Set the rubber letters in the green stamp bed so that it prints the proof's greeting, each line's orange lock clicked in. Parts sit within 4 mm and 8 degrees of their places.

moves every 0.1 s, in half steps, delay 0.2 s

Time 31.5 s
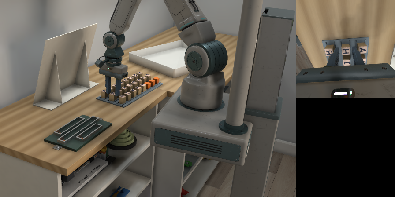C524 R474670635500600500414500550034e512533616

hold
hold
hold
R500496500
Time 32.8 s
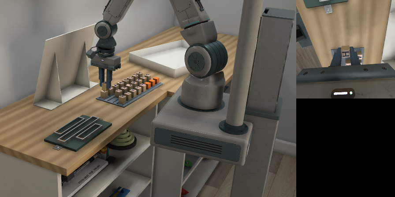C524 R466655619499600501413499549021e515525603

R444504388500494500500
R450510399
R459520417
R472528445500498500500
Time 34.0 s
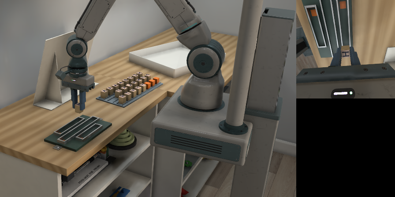C524 R447661581500600500410500544021e498531586

R500520500
R501526502
R501530502
R500530503
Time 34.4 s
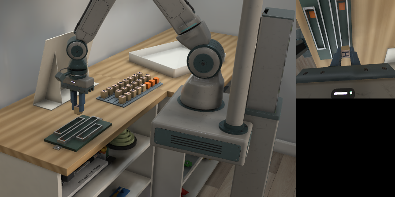C524 R447663581499600500411499545021e496532586

R501526504
R503520503
R501512502
R500508500
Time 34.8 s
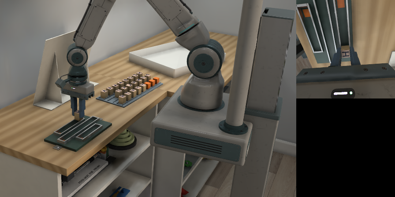C524 R447669581499600500411499545021e492536586

hold
hold
R500500500500500500513
hold
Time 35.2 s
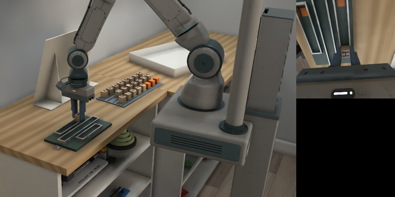C524 R447671581499600500411499545021e491537586

hold
hold
R500496500
R501472502
R504444507
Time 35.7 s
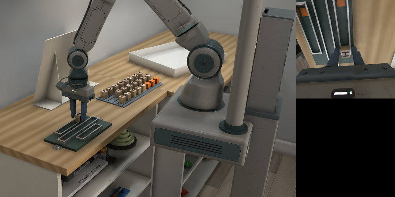C524 R447671581499600500411499545034e491537586

R512432539500502500500
R523438577
R529460606499504498500
R534480620500504500500
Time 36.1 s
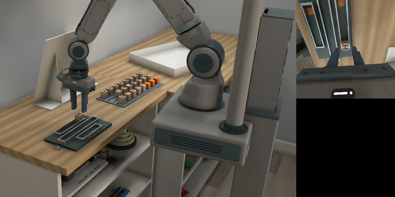C524 R447664582499600500411499545034e498531588

R537494626500504500500
R537498626500504500500
R537502626500504500500
R536506621500504500500
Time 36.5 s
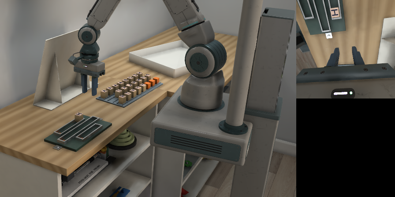C524 R455656608499600500412499548034e508528599

R531516607500504500500
R526528588500504500500
R516536557
R507534528
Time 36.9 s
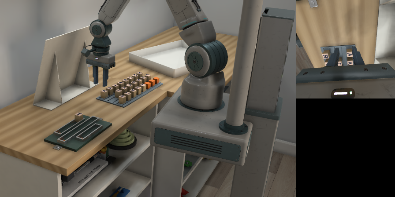C524 R463658634499600500414499551034e513530612

R502522509
hold
hold
hold
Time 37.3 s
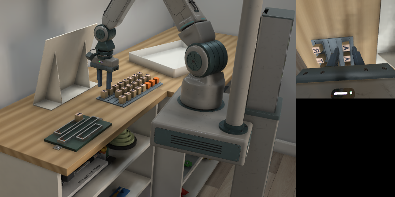C524 R465664641499600500414500551034e512535619

R500514500
R498528501502500499500
R498534501
R500530500
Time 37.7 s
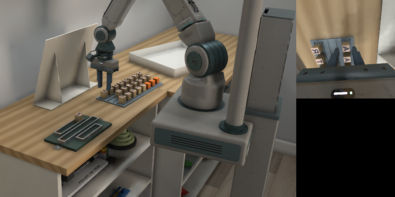C524 R465666641499600500414499551034e511535619

R501522502
R500514500500500500479
hold
hold
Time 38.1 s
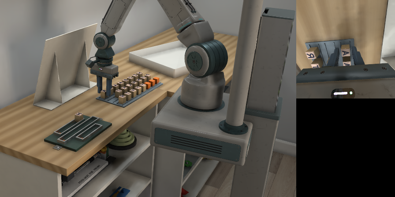C524 R465672642500600501414500551034e508539620

hold
R500496500
R500474500
R499448496
R492428475
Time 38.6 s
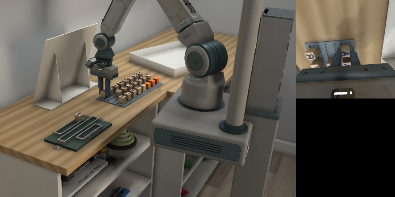C524 R465672642500600501414500551021e507539621

R483424449500498500500
R473444418
R470470395500496500500
R464490384
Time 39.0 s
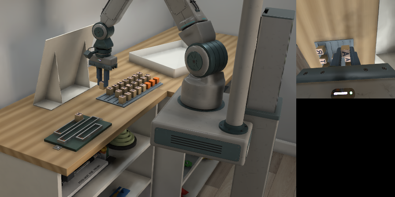C524 R463659637500600501414499551021e513531614

R464498382499496498500
R464500382499496498500
R464500384500496500500
R464500384500496500500e470502439
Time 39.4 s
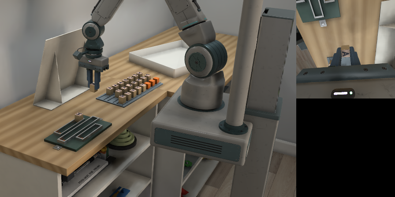C524 R456655613500600501413499549021e509527601

R465504386500496500500
R469512401
R475518420498498501500
R482526447
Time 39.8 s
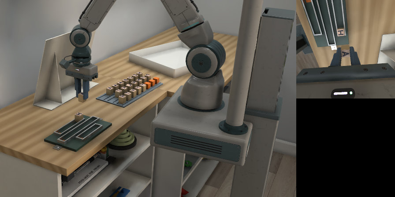C524 R448655589500600501411500546021e503528589

R491528471
R498518488
R499506498
hold
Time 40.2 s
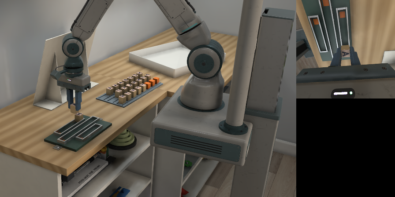C524 R444660576500600500411500546021e497531583

hold
R501510502
R503522500
R501530502
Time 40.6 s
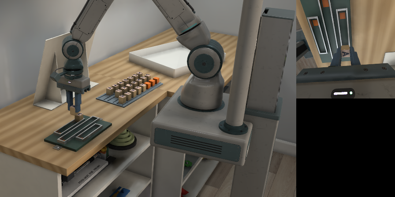C524 R444661576500600500411499546021e496532583

R501532502
R503530503
R503526503
R503520503
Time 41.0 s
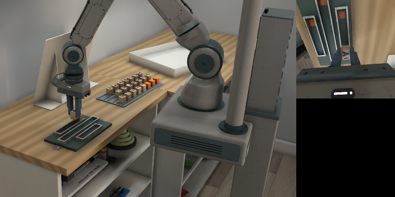C524 R444666576500600500411500546021e493535583

R503514503
R501508502
hold
hold
